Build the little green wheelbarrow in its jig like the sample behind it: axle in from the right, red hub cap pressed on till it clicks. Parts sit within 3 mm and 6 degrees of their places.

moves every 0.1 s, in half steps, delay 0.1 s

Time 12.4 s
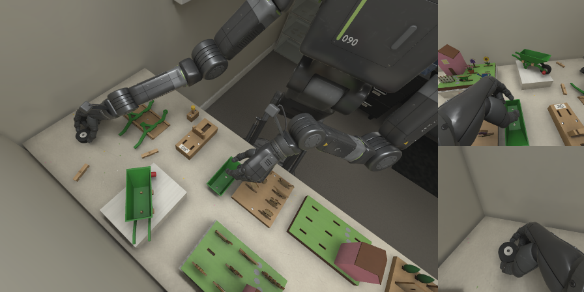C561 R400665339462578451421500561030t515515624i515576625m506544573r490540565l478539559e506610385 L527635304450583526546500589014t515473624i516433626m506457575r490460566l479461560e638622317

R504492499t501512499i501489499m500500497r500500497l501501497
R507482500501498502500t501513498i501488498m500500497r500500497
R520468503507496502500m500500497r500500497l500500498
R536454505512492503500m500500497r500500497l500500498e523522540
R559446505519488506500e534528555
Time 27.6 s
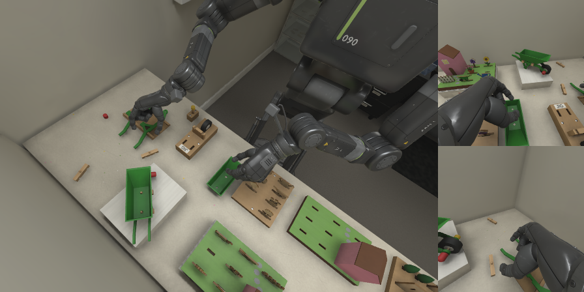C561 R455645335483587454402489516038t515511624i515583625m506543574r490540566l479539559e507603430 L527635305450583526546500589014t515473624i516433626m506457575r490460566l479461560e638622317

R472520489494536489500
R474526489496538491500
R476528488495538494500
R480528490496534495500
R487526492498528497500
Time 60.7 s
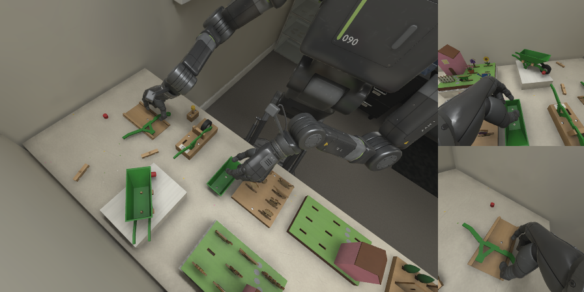C561 R458658363492598480422507562061t517497625i515602625m506543574r490540566l478539560e513608430 L527635305450583526546500589014t515473624i516433626m506457575r490460566l479461560e638622317

Rt498487499i501507499
Rt498494498
hold
Rt499504501i499498501
R505494494499500498500t500511501i500493501
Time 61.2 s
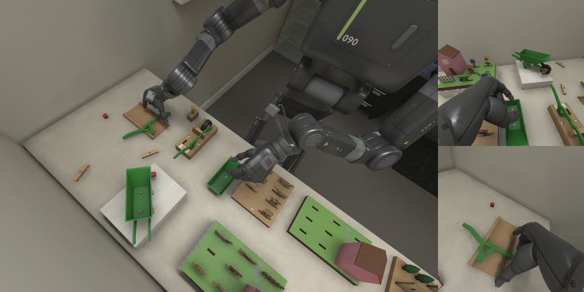C561 R458658363492598480422507562070t515489623i515604624m506543574r490540566l478539560e513608430 L527635305450583526546500589014t515473624i516433626m506457575r490460566l479461560e638622317

R508488487496500495500t500515501i500489501
R513482478491502492500i500487501
R517478470485502486500i500488500
R520478467476504481500i500488500
R519478468472506476500t500502498i500489500
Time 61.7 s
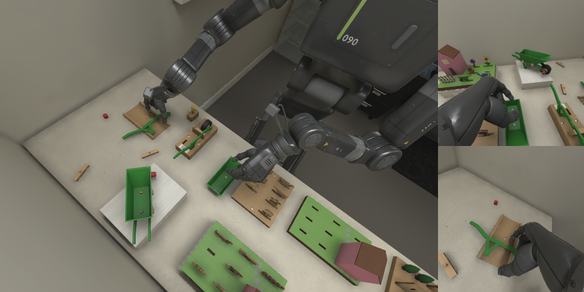C561 R462654357501595470424520561045t515504625i515585625m506543574r490540566l478539560e514609428 L527635305450583526546500589014t515473624i516433626m506457575r490460566l479461560e638622317

R518480471471506475500t500508500i500488500e508506497
R517480470469504473500t500512500i500488500
R517484472468504474500t500512500i500493500
R515486474468506474500t500510500i500494500
R516488475469506473500t500510500
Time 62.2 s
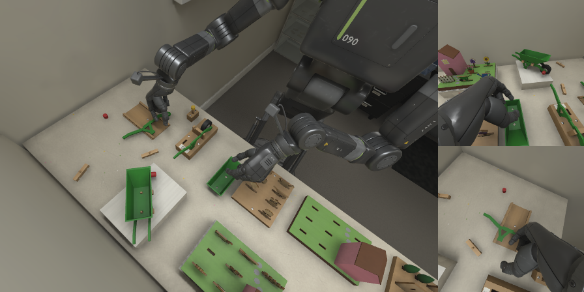C561 R467649349519581445435553555023t515518624i515570626m506543574r490540566l478539560e517612426 L527635305450583526546500589014t515473624i516433626m506457575r490460566l479461560e638622317

R515488474469504473500t500500499i500496499l501500500
R517490472468504474500t500504499i500492498m500500498r500500497l501501498
R517490472469506476500t500503500i499500500m500500501r500500499l501500500
R517492472471506475500t500503501m500500501
R517494472469506473500t500499500i500502500r500500501
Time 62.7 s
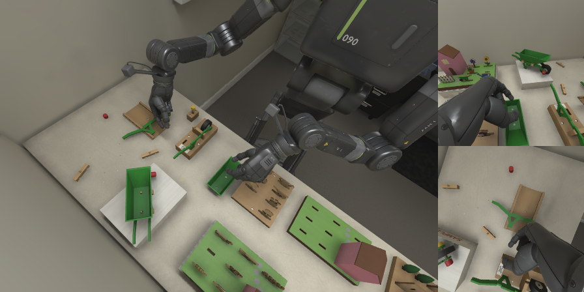C561 R471646342533558425453579540015t515525624i515567625m506543574r490540565l479539559e522616423 L527635305450583526546500589014t515473624i516433626m506457575r490460566l479461560e638622317

R518496471469506473500t500504499i501495499m500500499r500500499l500500499
R520498470468506474500t500502500i500501500m500501500r500500501l500500501
R519498468468504474500l500500501
R520502467468504474500i499503501m500500501r500500501
R521506464469506473500
